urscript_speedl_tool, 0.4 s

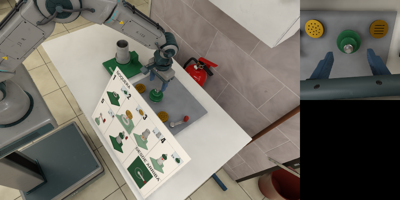R 100 702 511, -1 100 -1, -66 0 76, 64. Base. Camera 841, 8 85 52, 100 -9 0

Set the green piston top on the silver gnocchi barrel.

speedl(in_tool([-0.006, -0.009, 0.010, 0.00, -0.01, -0.12]), a=5)
rq_move(108)
set_base([0.000, 0.000, 0.000])
